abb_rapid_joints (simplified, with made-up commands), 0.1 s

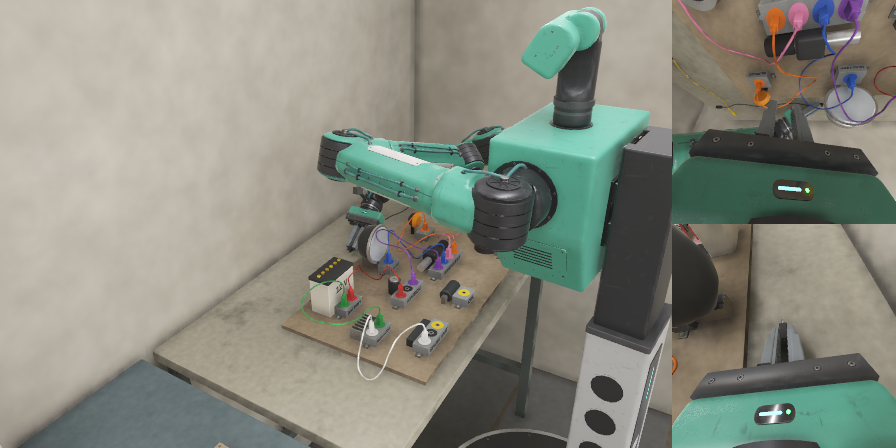R joints 68 26 -95 59 -37 54 -95, 683 -54 865, -10 82 -57, 99 12 0, 11. L joints 93 -2 -104 113 57 -84 107, 448 -144 1014, 51 -12 -85, 23 97 0, 22. Torso joints 708. Base. Camera -324 1123 1740, 60 -66 -46, -76 -65 -6
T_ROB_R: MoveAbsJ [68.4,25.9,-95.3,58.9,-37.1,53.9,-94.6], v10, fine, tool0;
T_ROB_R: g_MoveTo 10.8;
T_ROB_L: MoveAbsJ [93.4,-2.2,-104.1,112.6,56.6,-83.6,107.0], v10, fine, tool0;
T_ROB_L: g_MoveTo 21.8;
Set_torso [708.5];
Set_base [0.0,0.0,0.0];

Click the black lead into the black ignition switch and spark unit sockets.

T_ROB_R: MoveAbsJ [68.9,26.4,-95.5,59.7,-37.4,53.9,-93.9], v40, fine, tool0;
T_ROB_R: g_MoveTo 0.0;
T_ROB_L: MoveAbsJ [93.4,-2.2,-104.2,112.6,56.5,-83.6,107.0], v10, fine, tool0;
